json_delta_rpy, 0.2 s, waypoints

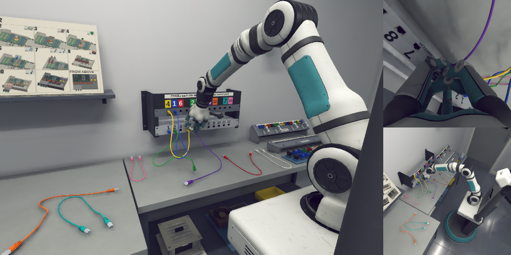R 728 26 1022, 42 0 -91, -4 100 -2, 6, tips 0 -3 142, -15 5 114, 5 12 139, -10 15 142, 20 7 89. Base. Camera -142 447 1308, 87 -40 -27, -41 -91 2

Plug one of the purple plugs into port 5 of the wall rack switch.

{"arm": {"position": {"x": 5.0, "y": 0.9, "z": 5.1}, "rotation": {"roll": 0.0, "pitch": -1.1, "yaw": 0.1}, "grip": 0.00, "thumb": {"thumb_x": 0.0, "thumb_y": 15.3, "thumb_z": -12.9}, "index": {"index_x": -4.3, "index_y": 1.1, "index_z": -7.4}, "middle": {"middle_x": -4.5, "middle_y": -10.8, "middle_z": -7.3}, "ring": {"ring_x": 2.3, "ring_y": -9.7, "ring_z": -5.1}, "little": {"little_x": -0.7, "little_y": -0.5, "little_z": 3.7}}, "base": {"forward": 0.0, "left": 0.1, "turn_left": 0.0}}
